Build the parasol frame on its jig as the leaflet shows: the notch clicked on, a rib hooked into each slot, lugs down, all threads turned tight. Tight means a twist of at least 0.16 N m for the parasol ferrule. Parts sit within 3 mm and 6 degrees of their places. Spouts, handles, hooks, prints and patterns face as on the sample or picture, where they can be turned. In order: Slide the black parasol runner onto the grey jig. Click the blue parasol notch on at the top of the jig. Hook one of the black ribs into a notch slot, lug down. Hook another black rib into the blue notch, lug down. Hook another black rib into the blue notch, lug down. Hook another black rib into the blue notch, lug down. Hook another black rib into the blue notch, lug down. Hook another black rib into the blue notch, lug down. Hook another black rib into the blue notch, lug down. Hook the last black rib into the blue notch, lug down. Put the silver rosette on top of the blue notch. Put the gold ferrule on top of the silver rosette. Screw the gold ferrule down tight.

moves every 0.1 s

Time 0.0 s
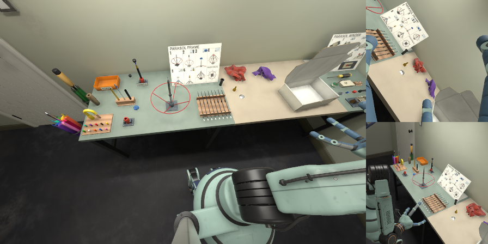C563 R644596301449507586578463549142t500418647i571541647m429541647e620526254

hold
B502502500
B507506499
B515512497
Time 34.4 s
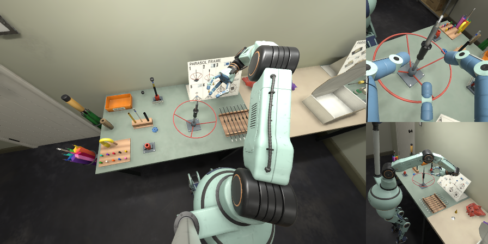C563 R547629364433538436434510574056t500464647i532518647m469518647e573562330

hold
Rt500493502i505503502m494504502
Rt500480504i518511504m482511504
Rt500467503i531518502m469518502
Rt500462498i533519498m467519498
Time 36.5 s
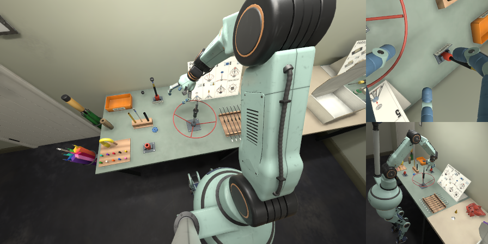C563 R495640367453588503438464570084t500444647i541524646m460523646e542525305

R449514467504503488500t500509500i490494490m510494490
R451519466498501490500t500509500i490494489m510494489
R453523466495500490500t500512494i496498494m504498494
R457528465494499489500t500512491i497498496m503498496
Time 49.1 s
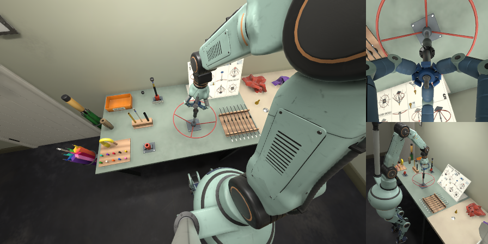C563 R524629343500600503428498569032t500476631i522510631m479513631e547509280

R499499501500497500500
R500499501
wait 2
R500500500
hold
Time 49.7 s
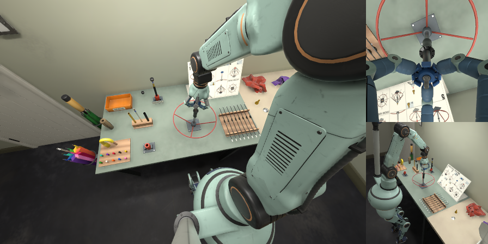C563 R524629343500600503426498567033t500475631i521510631m478513632e547509280

hold
hold
Rt500509495i487494492m513491492
Rt500502499i497499499m503498499
Rt500498500i501501500m499501500
Rt500497500i502501500m498501500
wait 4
R500490500t500497501i504503501m497502501
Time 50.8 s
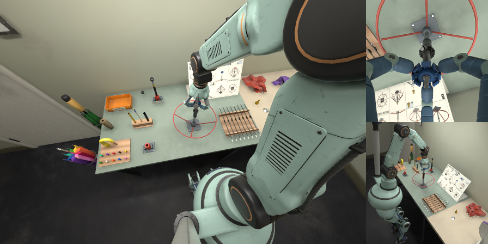C563 R524629343500600503426498567039t500472631i524512631m476514632e547509280

R500479500t500496501i504504501m496502501
R500476500
R500480500t500498501i502502501
R500488501
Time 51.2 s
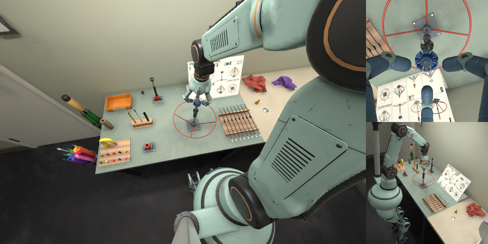C563 R524619343500600503426498567048t500468633i528515632m473516633e549507275

hold
hold
hold
Rt500498502i502502502m498501502
Rt500488510i511507510m489506510
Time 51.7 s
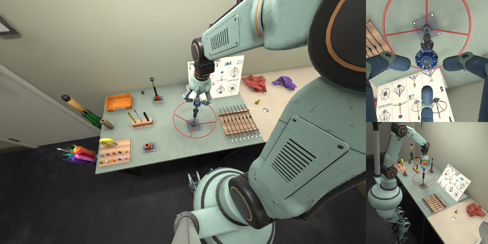C563 R524619343500600503426498567051t500466635i529517634m471517634e549507275

Rt500472514i526516515m473515515
Rt500461511i535520512m465520512
Rt500464504i530517504m469518504
Ri519511499m481511499
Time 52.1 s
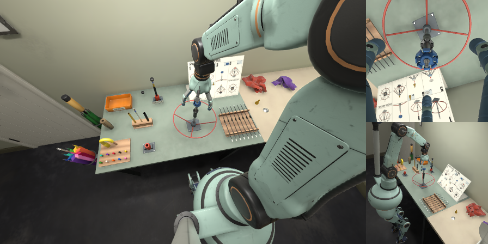C563 R524619343500600503426498567137t500424648i566538648m434538648e549507275

Rt500490498
Ri503502499
hold
R503501507500501500500t500513500i489494500m511494500
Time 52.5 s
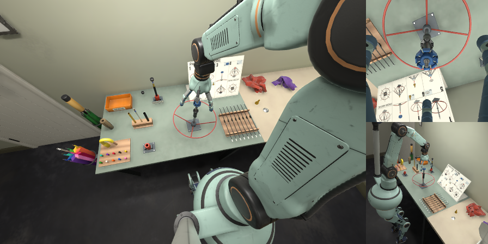C563 R524619343500600503426498567142t500418647i571541647m429541647e549507275

R510503519501502500500
R517510532501503501500t500511499i491495499m509495499
R523518543501504502500t500506499i492495499m508495499
R524531540499503503500t500505500i491494500m509495500
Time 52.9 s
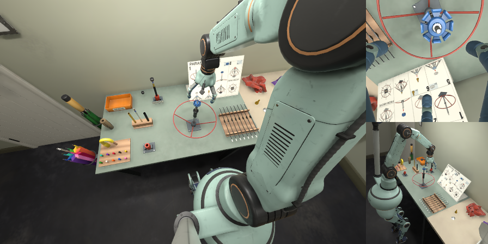C563 R532625358498600503429496571116t500433646i557533647m443533647e549511285

R521545526495501502500t500505500i490494500m510494500
R527549511493500500500t500506500i490494500m510494500
R539544500493501498500t500507500i490494500m510494500
R549537493494502497500t500508500i490494500m510494500
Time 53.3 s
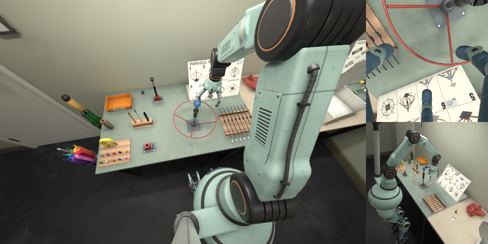C563 R547645362498600493430504572092t500441647i545526647m455526647e552522302

R553533490495503497500t500508500i490494500m510494500
R551533487496503497500t500508500i490494500m510494500
R549535484496503497500t500508500i489494500m510494500
R542537483496503497500t500509500i489494500m511494500
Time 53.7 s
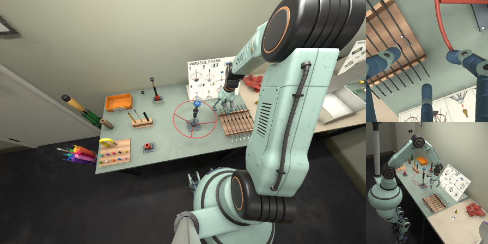C563 R569660356501599486434512574067t500451647i533519647m467519647e561529311

R533540483497502498500t500512500i489494500m511494500
R522537485498501498500t500512500i489494500m511494500
R511529489t500512500i489494500m511494500
R503518494t500512500i490494500m510494500
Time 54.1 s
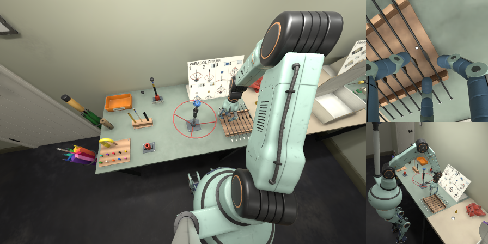C563 R577675350503598483435515575038t500466647i520512647m479512647e566538318

R501507498500500500500t500512500i495497500m505497500
Rt500512500i496498500m504497500
Rt500507500i498499499m502499499
Rt500506497i489494495m511494495
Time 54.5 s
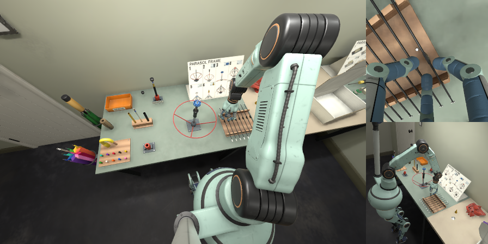C563 R578676350503598483435515575021t500479647i515509646m485509647e567539319

Rt500505500i499499500m501500500
R500503499t500507497i492495496m509495496
R502507498t500514494i485491490m516491490
R503511497t500500501i504502501m496502501
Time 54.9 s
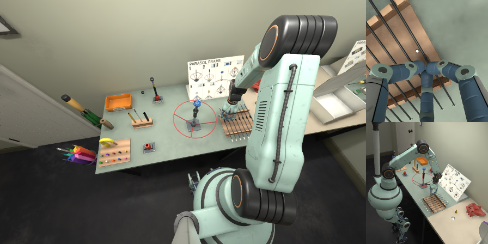C563 R578678350503598483435515575000t500489642i506502642m494502642e567540319

R502512497i508505504
R501512497500499500500t500494504
R501512498m496503502
R501509498
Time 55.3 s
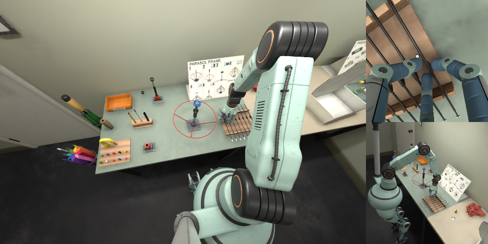C563 R579683349503598483435515574017t500483647i514508646m486508646e568544322

hold
hold
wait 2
Rt500505500i497498501m504498501
hold
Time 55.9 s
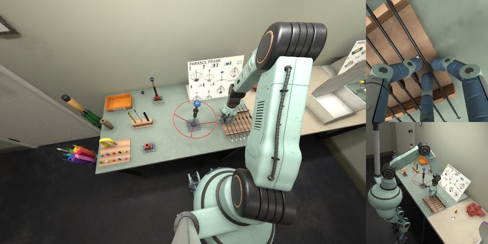C563 R579683348503598483435515574016t500484647i514508646m486508647e568544322

Rt500506500i496498500m504497500
Rt500506500i495497500m505497500
Rt500506500i495497500m505497500
Rt500500499i499500499m505497499
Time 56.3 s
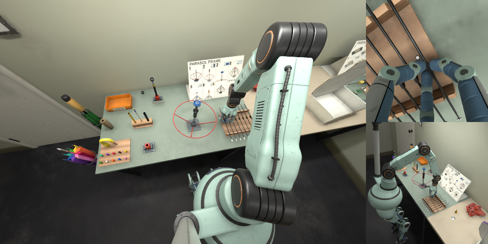C563 R579683348503598483435515574006t500490648i511506648m490505648e568544322

Rt500501499i497498498
Rt500506497i492495496m506497497
Rt500510496i488493494m509496495
Rt500511495i485492492m511495493
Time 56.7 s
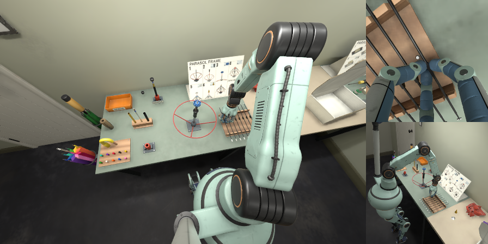C563 R579683348503598483435515574003t500492647i510506648m492503647e568544322

Ri486491492m511495493
Ri487491492
Rm510496494
hold
hold
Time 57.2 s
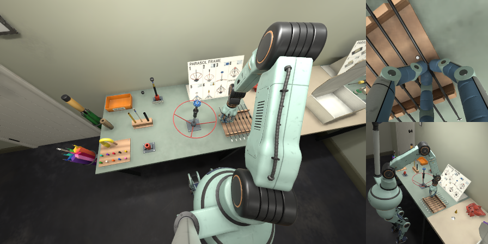C563 R579683348503598483435515574002t500492646i510506647m493503646e568544322

R500493500
R500485501
R499473504501501499500
R498462509501503498500i487490492m510497495
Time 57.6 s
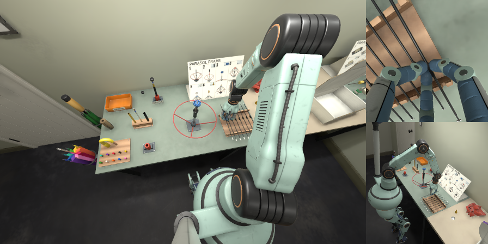C563 R578675350504599484436515575002t500493646i510506647m493503646e567539319

R494452519503508495500
R490448529505513493500
R483453538508518491500
R478461543510521490500
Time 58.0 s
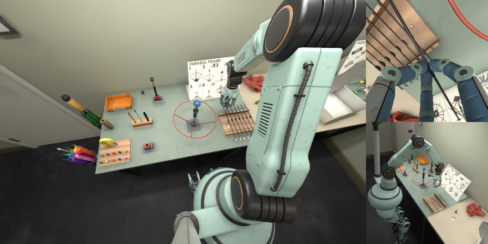C563 R573653364512599492456513589002t500493646i510506647m493503646e561529310

R472470542511523491500
R468475538512523491500i487489492
R462479531512523492500m511498495
R457482523512523493500
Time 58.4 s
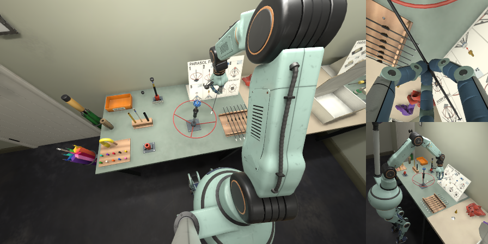C563 R558642379524597502490500600002t500493646i510506648m493503647e552529310

R452484513512523494500
R447486503511522494500
R442489491509521494500
R441491481509520493500
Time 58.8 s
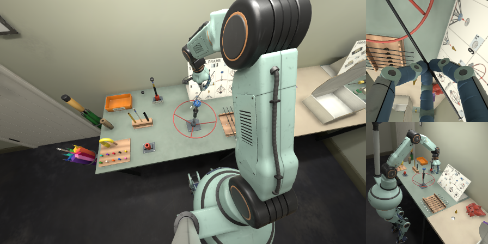C563 R534637378535594507522484596002t500493646i510506648m493504647e539529307

R442492472509519493500
R444492465509517493500
R448492459509515493500
R450492455511515493500
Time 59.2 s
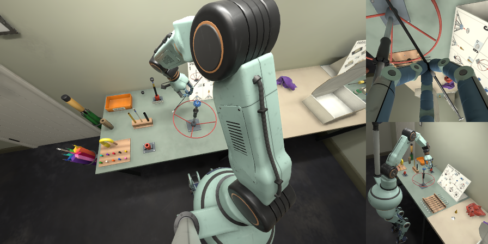C563 R510633362547588511542467585002t500493646i510506648m493504647e525528300

R455495450513514493500
R463499449514513493500i486492492m510494493
R477510453515511494500
R492522463513508495500
